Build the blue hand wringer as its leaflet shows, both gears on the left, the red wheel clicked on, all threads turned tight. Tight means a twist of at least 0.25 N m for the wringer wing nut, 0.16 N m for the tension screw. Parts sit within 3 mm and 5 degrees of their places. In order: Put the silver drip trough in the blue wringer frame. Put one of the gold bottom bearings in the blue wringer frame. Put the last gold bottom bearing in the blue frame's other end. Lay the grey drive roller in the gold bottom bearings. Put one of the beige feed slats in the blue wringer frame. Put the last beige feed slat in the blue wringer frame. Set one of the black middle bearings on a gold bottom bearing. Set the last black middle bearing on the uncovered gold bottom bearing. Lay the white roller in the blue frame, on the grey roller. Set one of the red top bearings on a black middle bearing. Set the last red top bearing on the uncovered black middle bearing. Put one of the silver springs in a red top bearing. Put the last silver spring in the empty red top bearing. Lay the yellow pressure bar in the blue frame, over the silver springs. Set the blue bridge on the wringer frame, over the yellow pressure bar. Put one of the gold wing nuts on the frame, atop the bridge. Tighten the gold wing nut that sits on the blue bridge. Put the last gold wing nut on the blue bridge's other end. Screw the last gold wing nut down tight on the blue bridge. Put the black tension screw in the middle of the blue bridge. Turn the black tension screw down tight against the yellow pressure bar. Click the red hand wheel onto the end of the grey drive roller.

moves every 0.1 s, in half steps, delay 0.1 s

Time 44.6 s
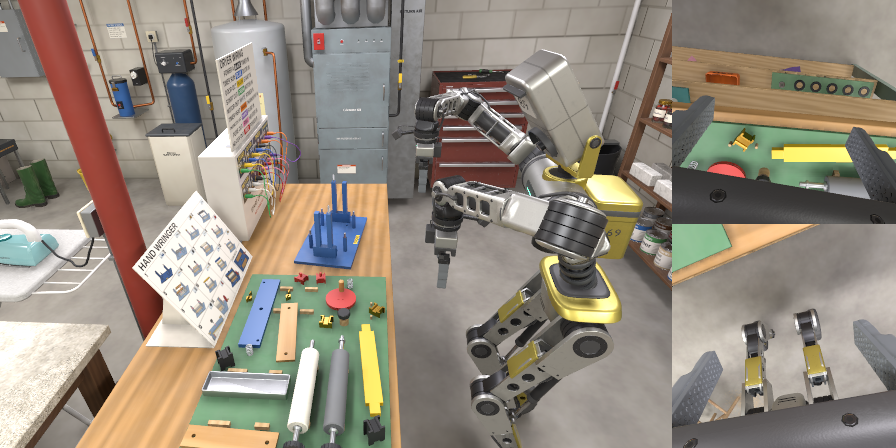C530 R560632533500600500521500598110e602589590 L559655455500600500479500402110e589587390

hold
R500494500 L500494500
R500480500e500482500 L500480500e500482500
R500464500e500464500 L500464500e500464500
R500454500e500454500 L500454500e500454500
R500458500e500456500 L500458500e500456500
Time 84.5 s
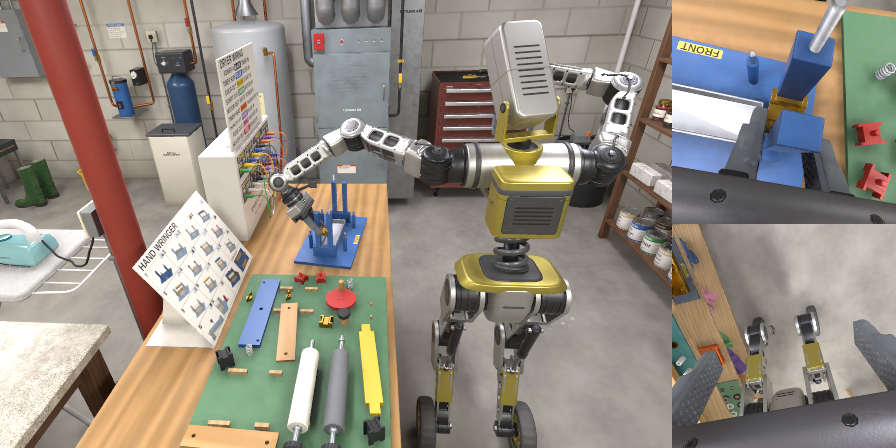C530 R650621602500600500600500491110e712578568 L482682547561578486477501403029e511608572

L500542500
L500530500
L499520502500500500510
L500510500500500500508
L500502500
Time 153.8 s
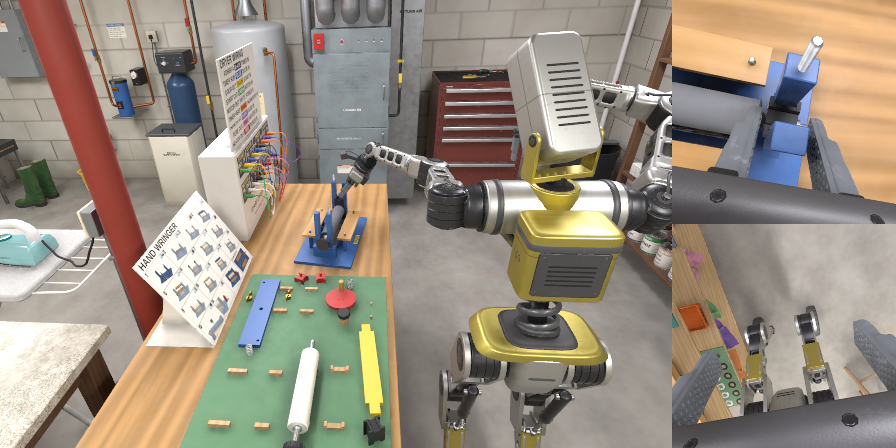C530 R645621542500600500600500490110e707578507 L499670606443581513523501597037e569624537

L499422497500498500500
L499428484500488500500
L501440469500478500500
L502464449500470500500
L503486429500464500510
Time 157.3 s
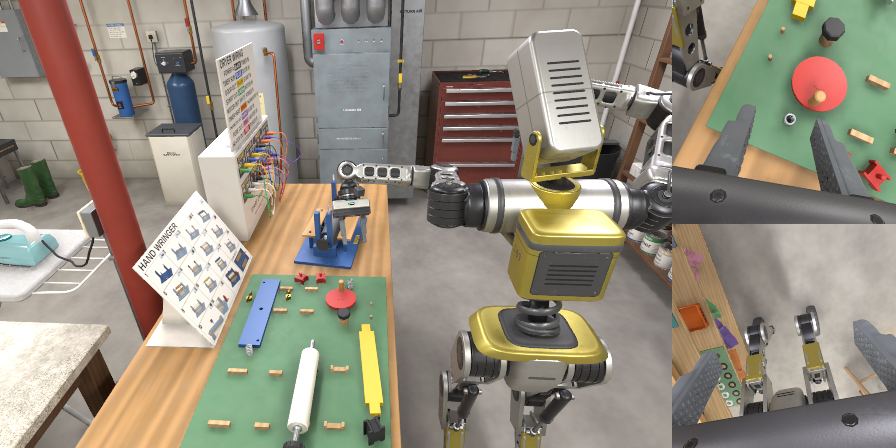C530 R645621542500600500600500490110e707577507 L508670509510581442401501484047e576630535

L508512446500462500500e466480509
L508512446498462499500e462488507
L509512444498462499500
L508512446500462500500
L508512446500462500500e456502502
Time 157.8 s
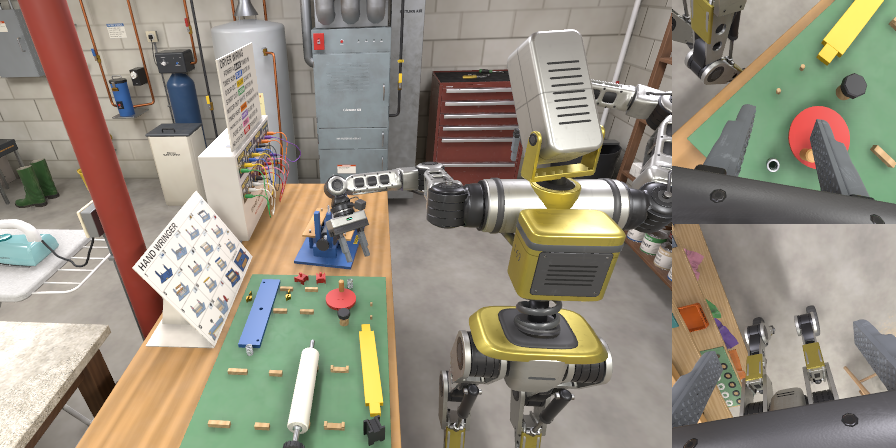C530 R645621542500600500600500490110e707577507 L511673494530581449413501450047e566629537

L506512445500464500500e444480503
L506514445500464500500e443480502
L508514446499462502500e442500494
L507512447499462502500
L506512445500462500500
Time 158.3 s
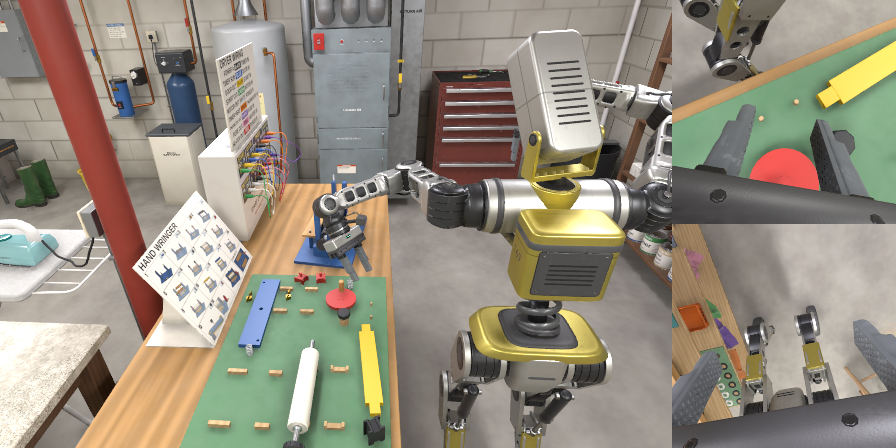C530 R645621542500600500600500490110e707577507 L513677479545581463436500423047e552627536

L505514444500462500500
L505514444500462500500
L505512444500464500500
L506512442498464499500
L506514442498462499500
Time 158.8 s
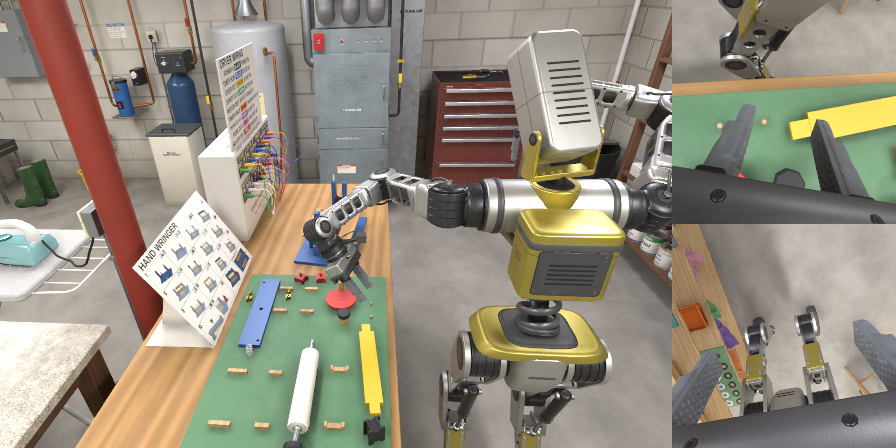C530 R645621542500600500600500490110e707577507 L514681464556581481467501406047e532631530

L504514441499462502500
L504514441499464502500
L505514439500464500500
L504516437500462500500
L502516436500462500500
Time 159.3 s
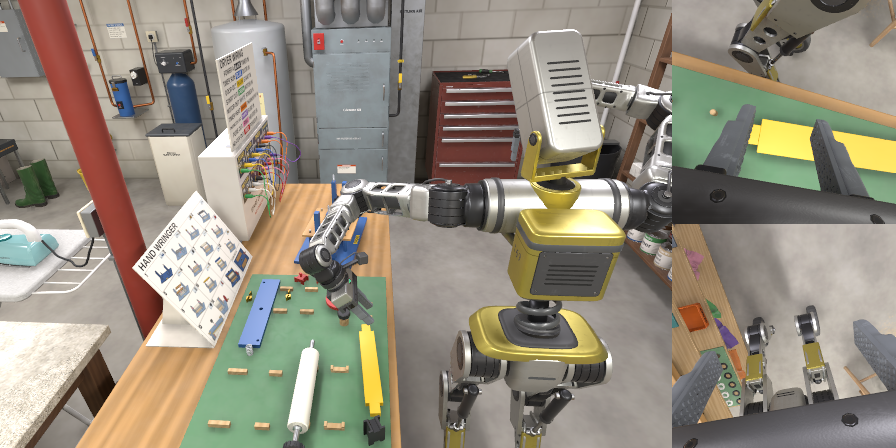C530 R645621542500600500600500490110e707577507 L515685446559581504506501400047e507633512

L501514437497464501500
L502514440497468501500e443474416
L502510454500476500500e453464426
L502508467500482500500e467466442
L500504482e484478471
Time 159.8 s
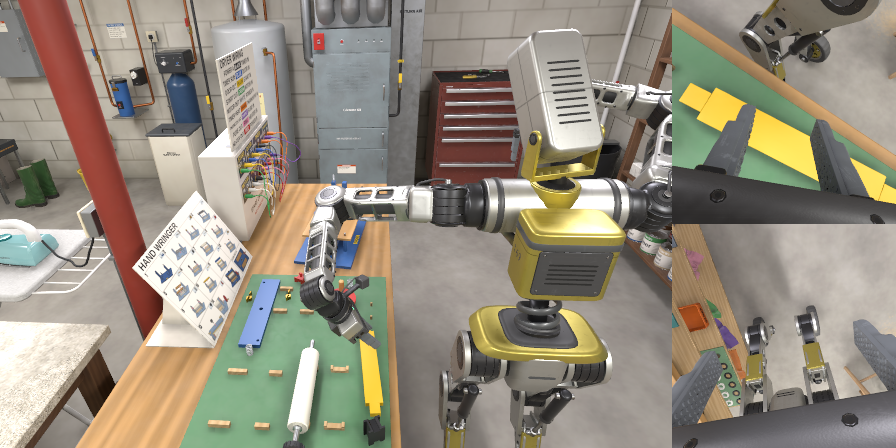C530 R645621542500600500600500490110e707577507 L516688433556581519531500405047e494627494

hold
L500500500
hold
B499500500
B492500500
B480500501
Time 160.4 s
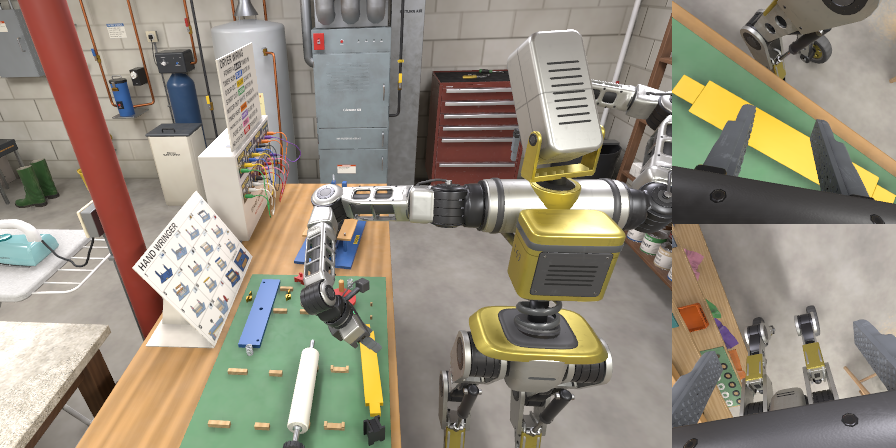C530 R645621542500600500600500490110e707577507 L516689431556581519533500406047e492624490

B465500501
B453500501
B444500502
B440500502
B440500502
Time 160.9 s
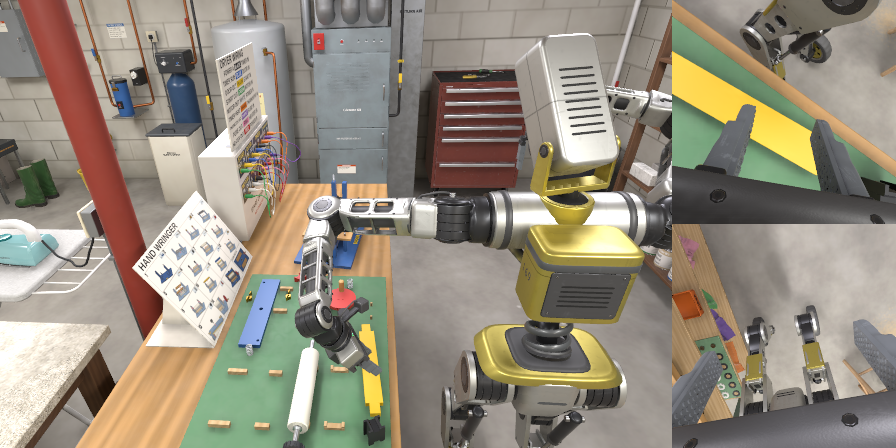C530 R643621523500600500600500491110e705577488 L514688411556581519533500406047e490625470

B444500501
B452500501
B463500501
B477500501
B491500501
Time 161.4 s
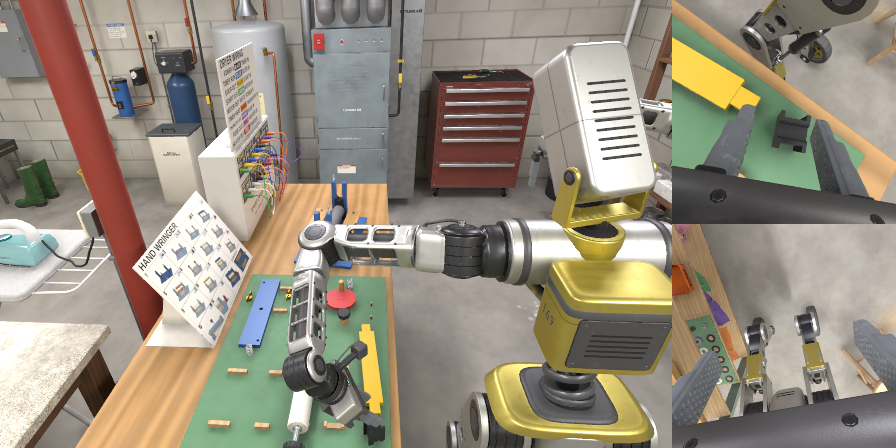C530 R639620493500600500600500491110e701577458 L511689381556581520534500406047e487624439

hold
hold
hold
hold
hold
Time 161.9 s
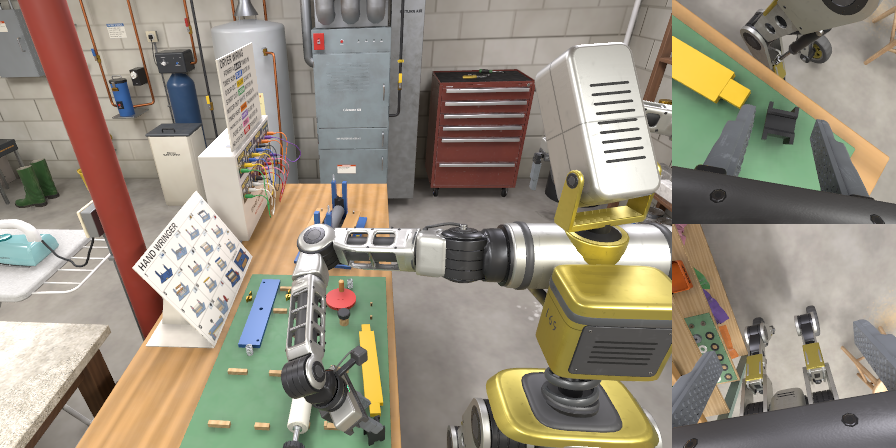C530 R639621493500600500600500491110e701577459 L511689380555581520534500406047e487624439

hold
L498512499
L496526498e494490486
L496532500e492482485
L497532501501500503500e491480482
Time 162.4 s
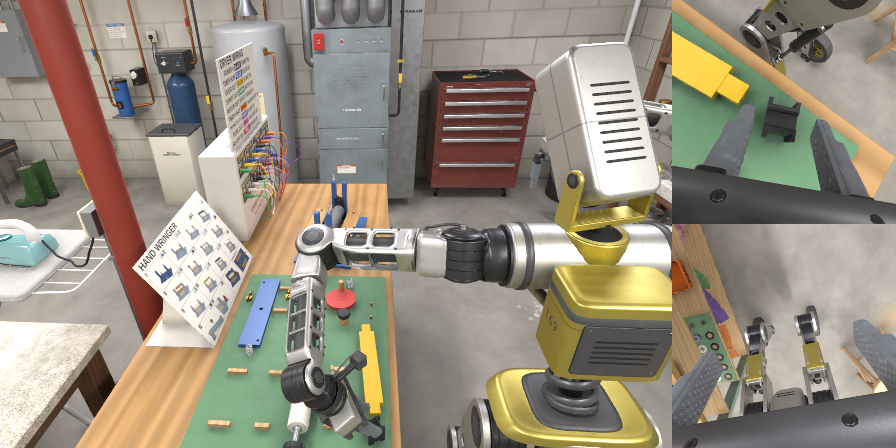C530 R639620493500600500600500491110e701577458 L511693380556581520534500406047e486622436

L500526500e493484483
L500520500500500500500e495492484
Le497496492
L500504500
hold
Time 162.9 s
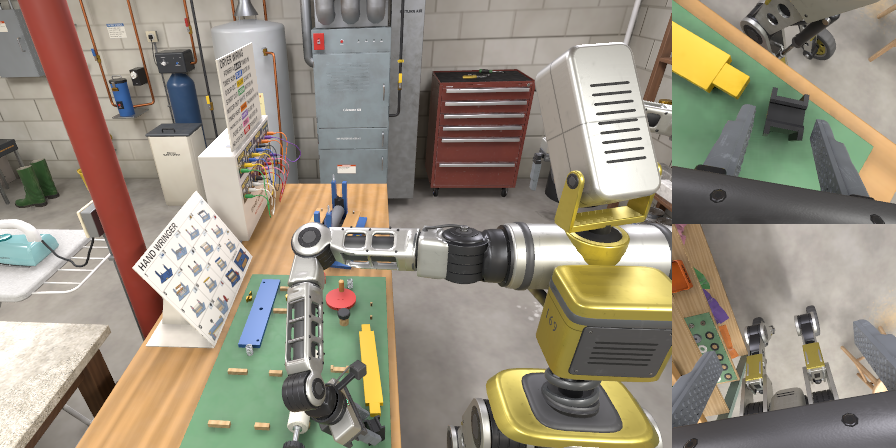C530 R639621493500600500600500491110e701577458 L511697380555581520534500406047e485620433

L500500500
L500500500500500500470
hold
hold
hold
L500498500
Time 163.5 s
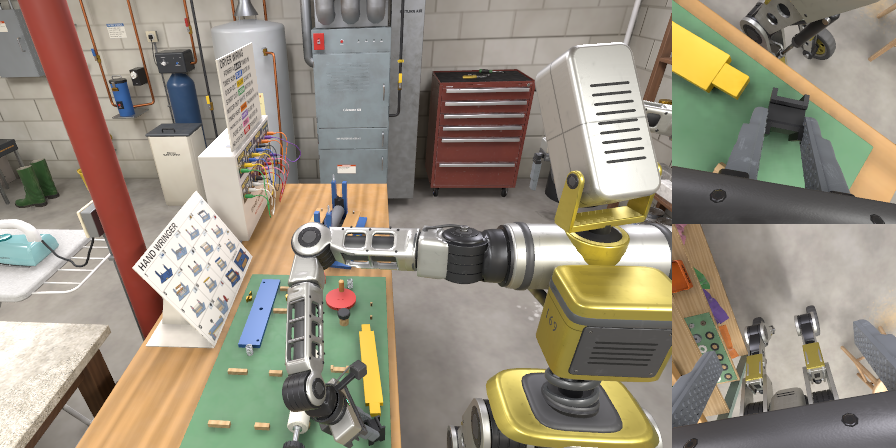C530 R639621493500600500600500491110e701577458 L511697380555581520534500406028e484620433

L500484500500502500500
L499470502500506500500
L500460513500516500500
L500456527500524500500
L497456544500532500500
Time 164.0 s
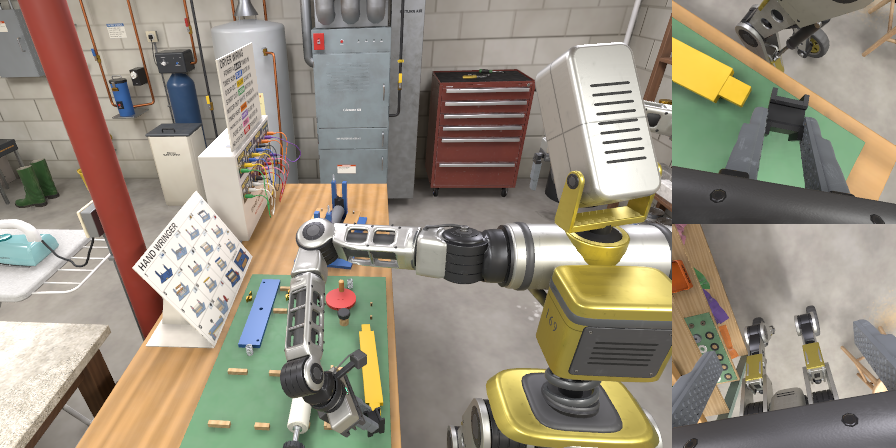C530 R639620493500600500600500491110e701577458 L511691382556581515526500403028e486621439

L495462554501536498500
L494468558501538498500
L494474558501538498500
L494478560500538500500
L492480559500538500500
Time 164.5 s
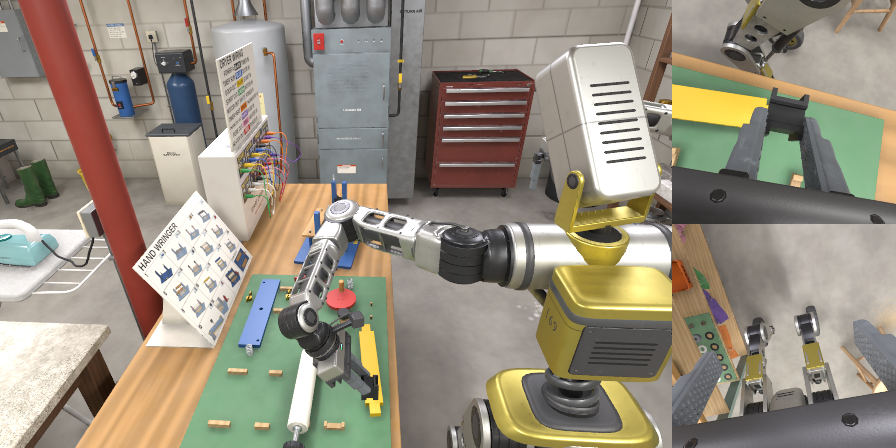C530 R639621493500600500600500491110e701577458 L509682397558581495492500400028e501622463

L493480557500538500500
L493480557501538498500
L491480556501538498500
L489482555500538500500
L492482554500538500500
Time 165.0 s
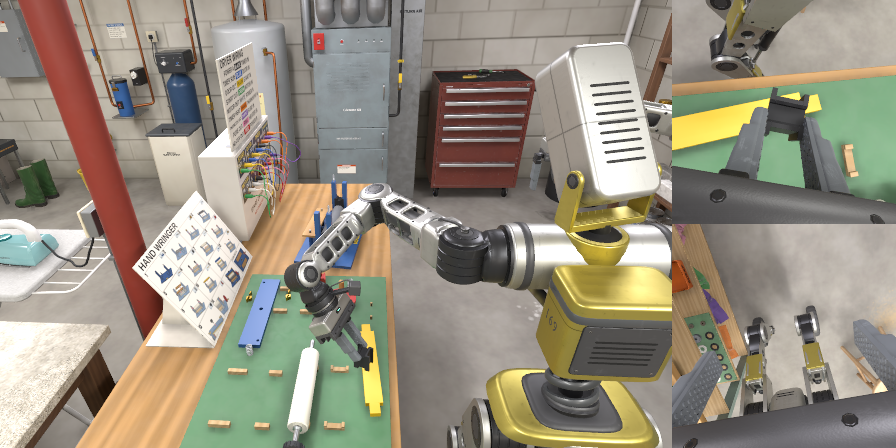C530 R639621493500600500600500491110e701577458 L507676414552581473453500411028e526619481

L492482554500538500500
L490482553500536500500
L490484553500536500500
L490484553501538498500
L488482553501538498500
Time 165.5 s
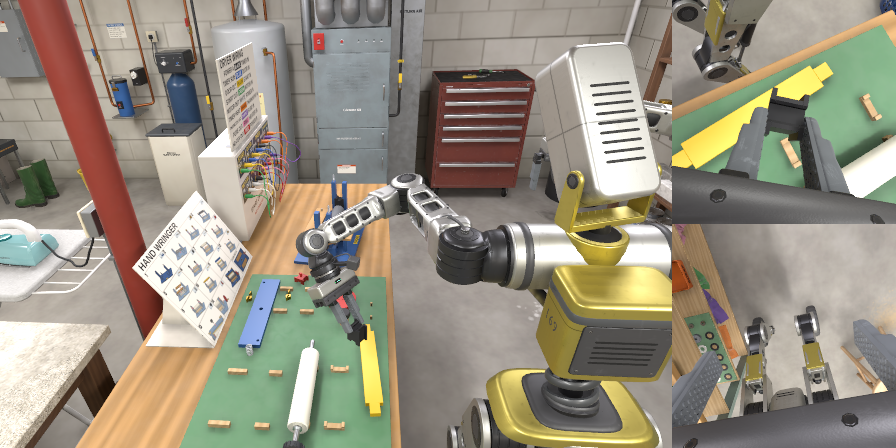C530 R639621493500600500600500491110e701577458 L504671429539581456425500433028e545616487

L488482553500538500500
L488482553500538500500
L490484553500538500500
L490484553500538500500
L487482554500538500500
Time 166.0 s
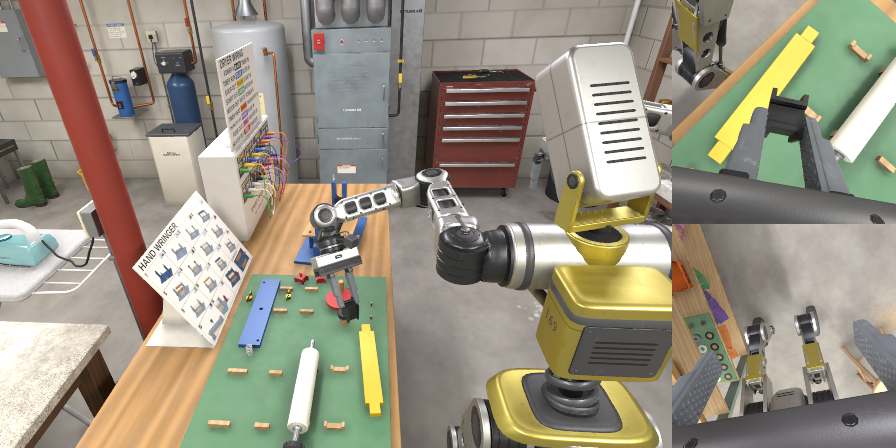C530 R639621493500600500600500491110e701577458 L501667442523581446408500461028e557614488

L487482554500538500500e536486496
L489484555500538500500e539484495
L489484555500538500500
L487482554500538500500
L487484554500538500500
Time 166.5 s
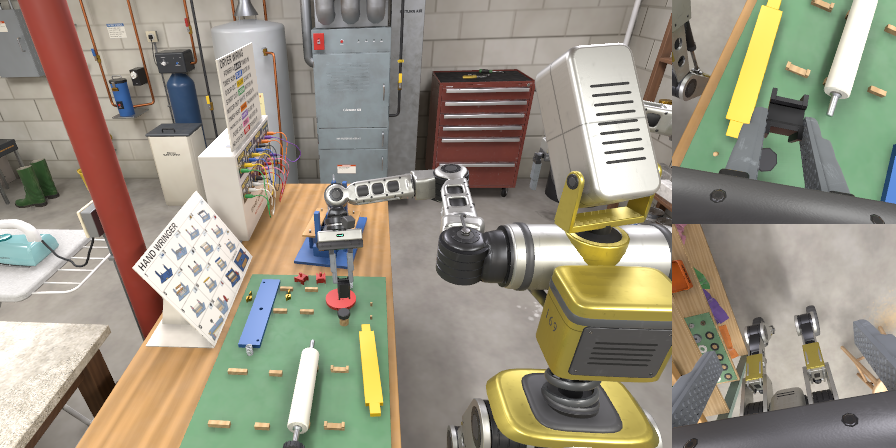C530 R639620493500600500600500491110e701578458 L498662457503581441400500496028e568611487

L488484557500538500500
L488482557500538500500
L488482557500538500500
L488484557500538500500
L489484560500538500500
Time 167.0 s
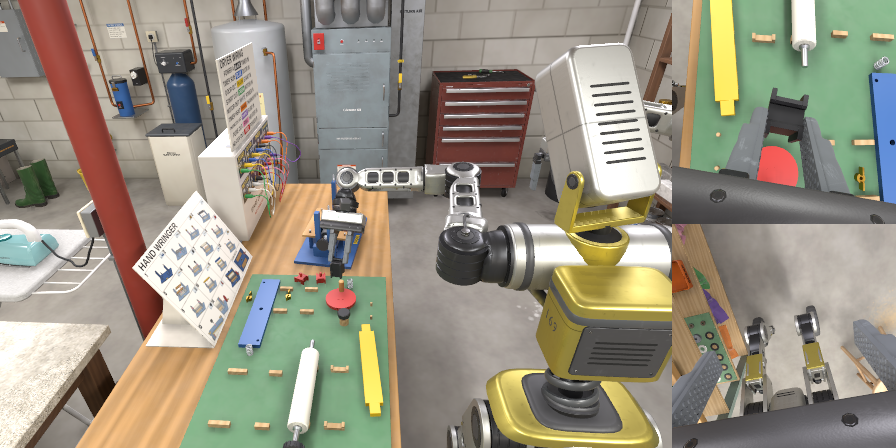C530 R639621493500600500600500491110e701578458 L495657472482581444405500531028e575610485

L489482560500538500500e514482494
L489482560502538501500
L489482560502538501500
L488482562500538500500
L490482562500538500500
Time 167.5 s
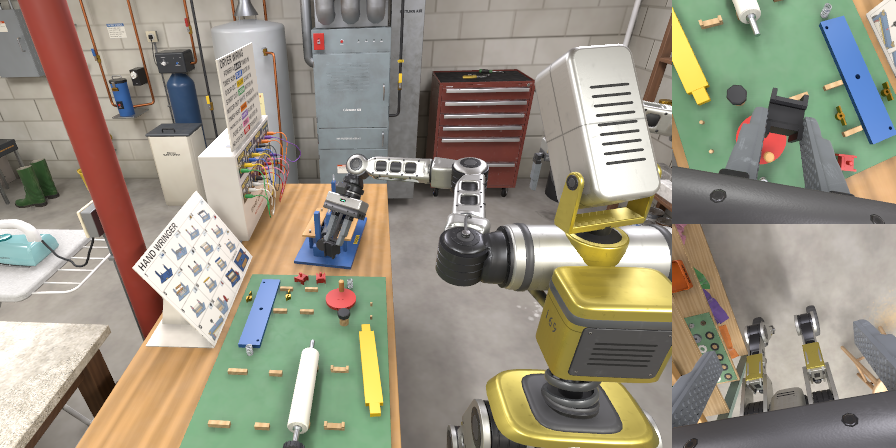C530 R639621493500600500600500491110e701578458 L492652488463581454422500562028e578607484

L490482562500538500500
L489482564500538500500
L489482564500538500500
L491482565500538500500
L492480568502538501500
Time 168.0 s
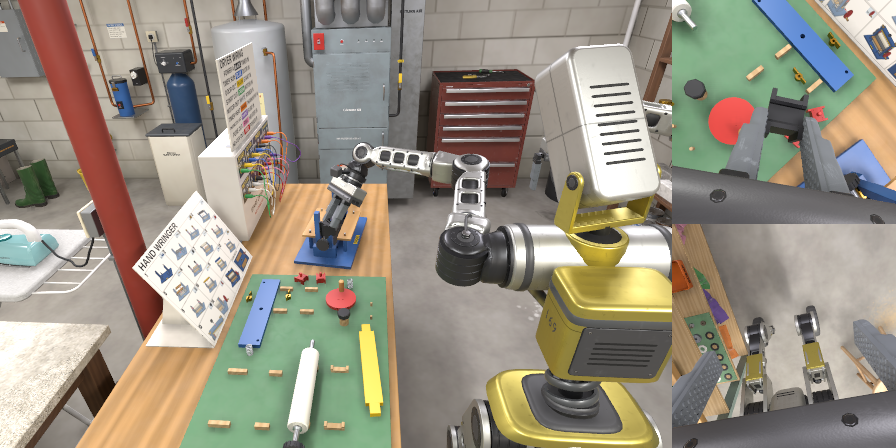C530 R639621493500600500600500491110e701578458 L489648506449581469449501586028e578604484

L492480568502540501500
L491482570500540500500e486478502
L491482570500538500500
L492482572500538500500
L493484573500538500500
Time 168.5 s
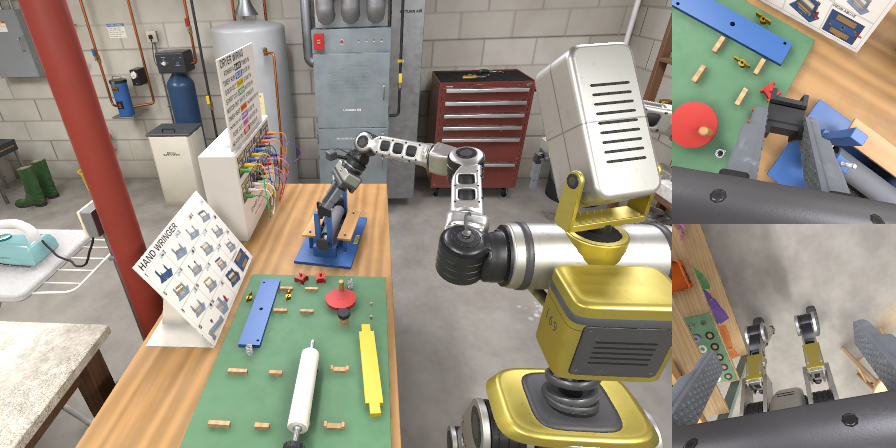C530 R639621493500600500600500491110e701577458 L487642524442581489483500598028e575600484

L492486575500538500500
L492492575503538499500
L493508569503536499500
L496524555500530500500
L498536530500518500500
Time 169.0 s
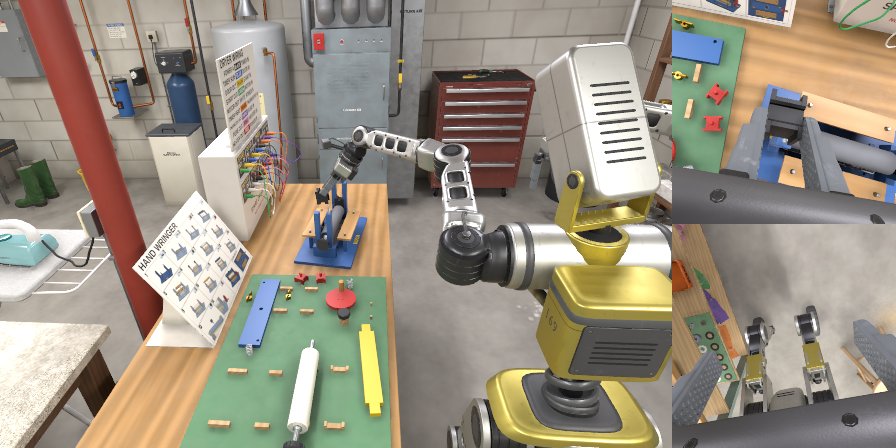C530 R639621493500600500600500491110e701577458 L485642545442581511519501598028e566599485

L499540511502508501500
L500540500
L502534501
L500520500
hold
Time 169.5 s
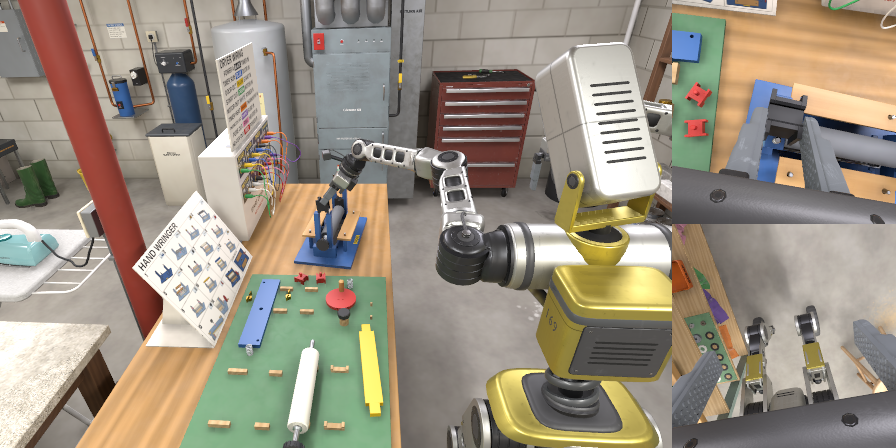C530 R639621493500600500600500491110e701577458 L485651546442580513523500597028e566603486

hold
L501500498
hold
hold
L500500500499502502500
L500500500500502504500
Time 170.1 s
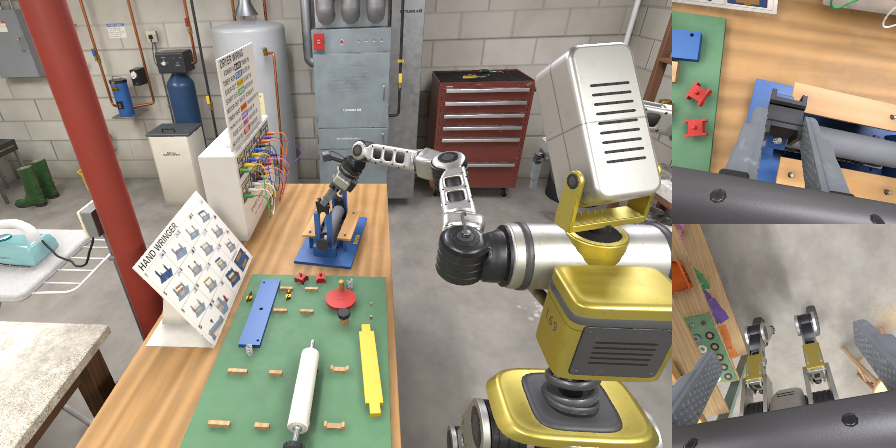C530 R639621493500600500600500491110e701577458 L485652546442580513523500597028e567603486

L500502500501500507500
L500500500503500508500
L500500500501500507500
L500500500501500507500
L500500500501500507500
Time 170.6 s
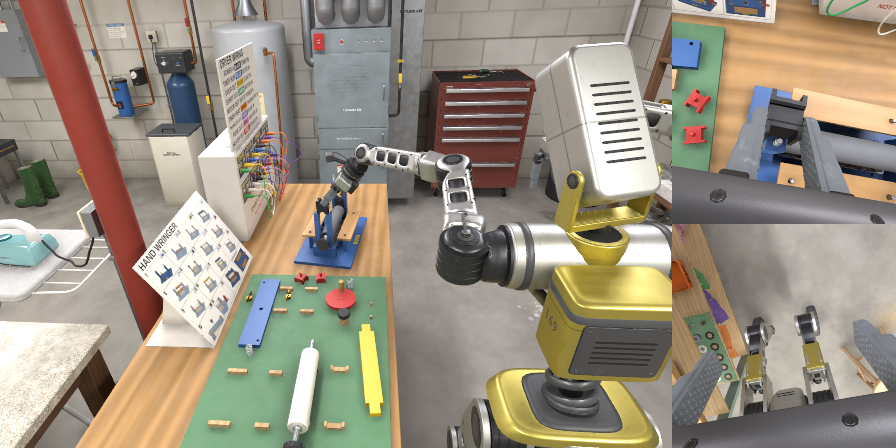C530 R639621493500600500600500491110e701577458 L485652546437577514523501597028e569605486

L500502500502500505500
L498506499502500505500
L500510500
L500510500
L500512500
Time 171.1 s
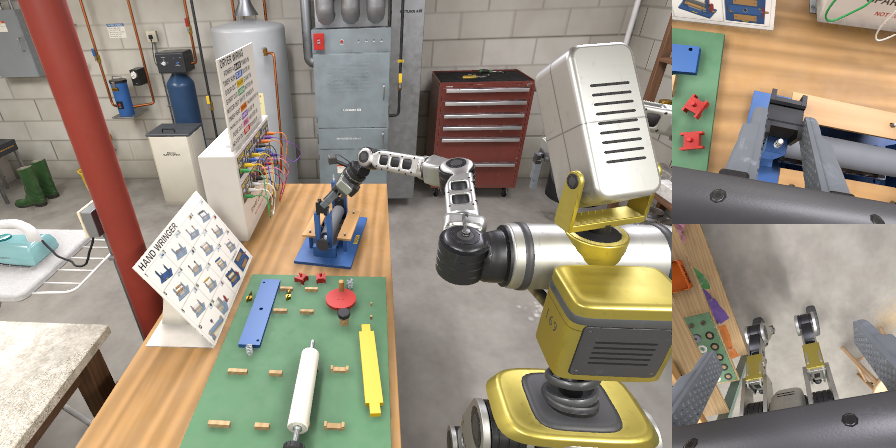C530 R639621493500600500600500491110e701577458 L485653546434573515523501597028e572607486

L500510500
hold
hold
L501520498
L500540500
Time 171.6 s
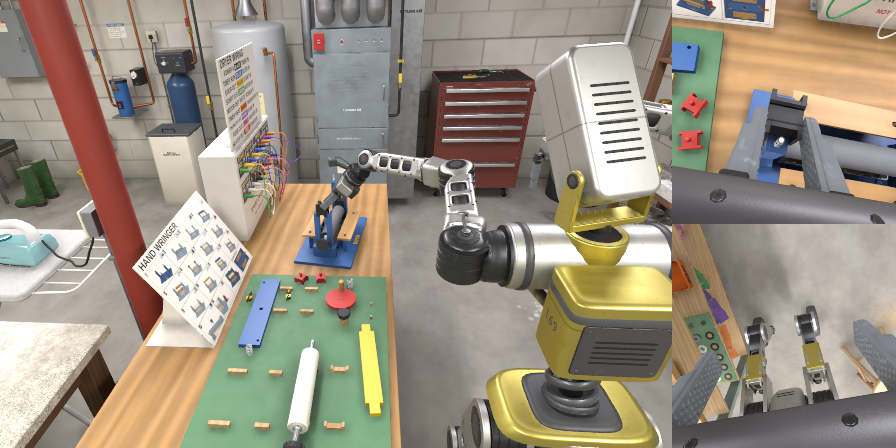C530 R639621493500600500600500491110e701577458 L485655546434574515523500597028e571608486

L500554500
L500558500
L502562501
L500562500
L501556498
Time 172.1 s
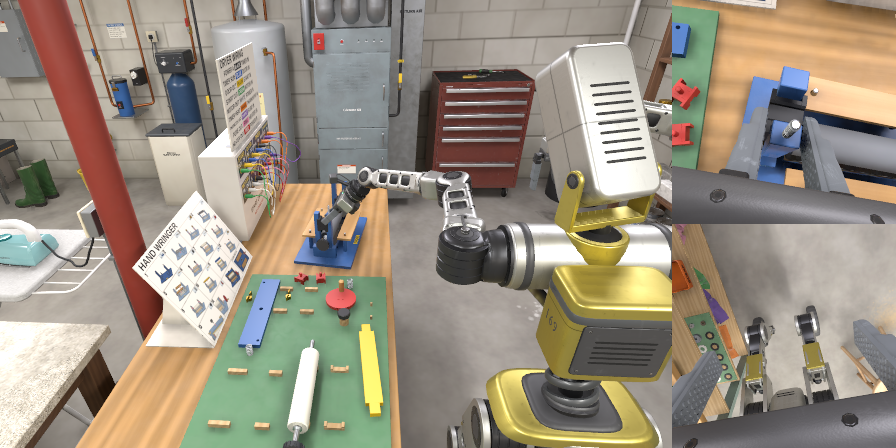C530 R639621493500600500600500491110e701577458 L485670546434573515523501597028e571616486

L501544498e493518501
L501534498
L500524500500498500510
L500512500500498500509
hold
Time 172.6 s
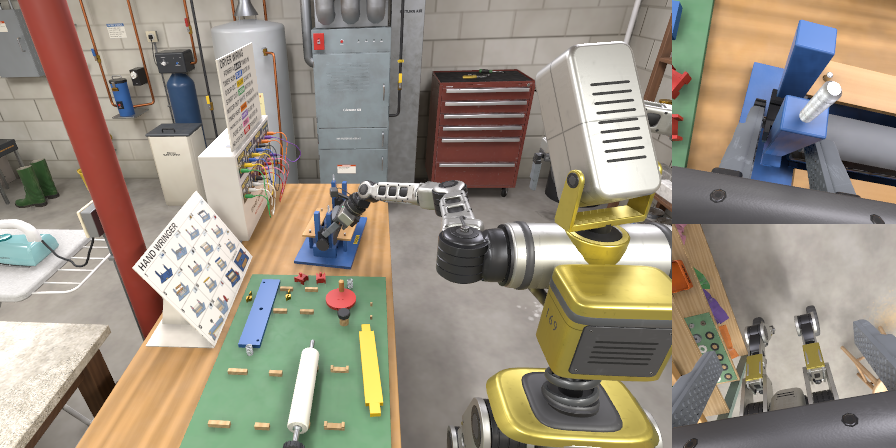C530 R639621493500600500600500491110e701577458 L485680546434573515522500597037e569622486

hold
L502496501
L502484501
L500466500
L500446500
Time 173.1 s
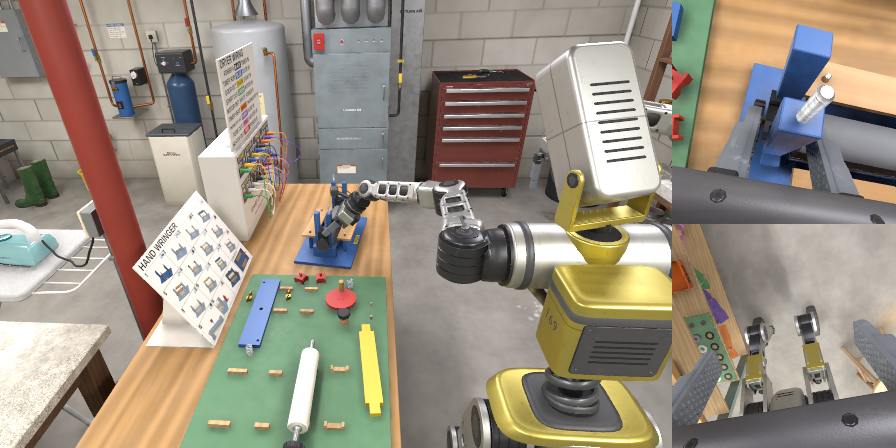C530 R639621493500600500600500491110e701577458 L485677546434573515522500597037e570620486

L500430500
L499422497
L499420497
L500416496500492496500
L499410488499484493500
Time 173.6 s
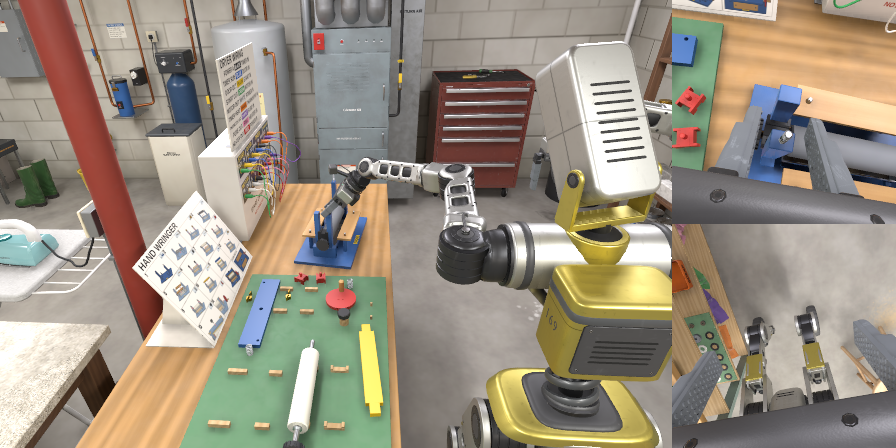C530 R639621493500600500600500491110e701577458 L485656545434574514520500598037e571609486

L497412467498476490500
L495422441498472487525
L493454415498470486500e508454489
L493488397500468487500e516466490
L493518393500466487500e518482491
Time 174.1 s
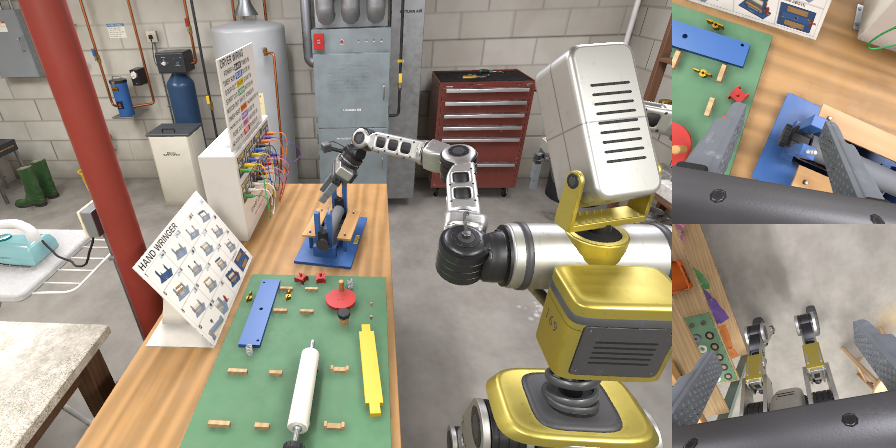C530 R639621493500600500600500491110e701577458 L484640531441581499498500600062e571598485

L493534393500466487500
L494544395501466485500
L495542398503466486500
L493540397503466486500
L494540400505466487500
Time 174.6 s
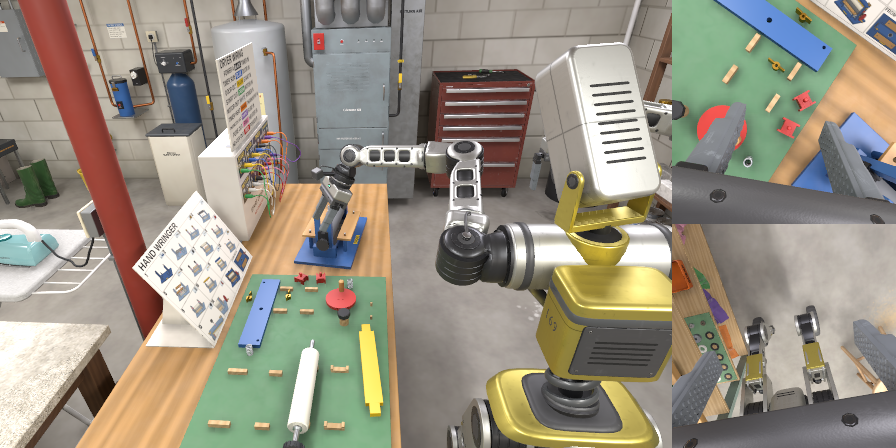C530 R639621493500600500600500491110e701578458 L482651499456588483464500593062e573595483

L495540402507464486500e477486501
L495540402507464486500e470484502
L495540402506466488500e467488503
L495540402506466488500
L495538405508466489500
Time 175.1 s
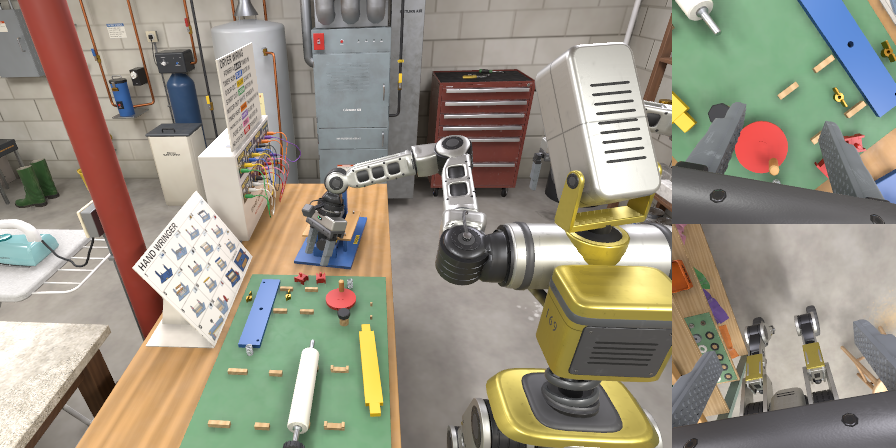C530 R639621493500600500600500491110e701577458 L481661476472594479439500579062e567592484

L495538405510466489500
L494538404512466490500
L494540404512466490500
L494540404511466492500
L492540403511466492500e403488479
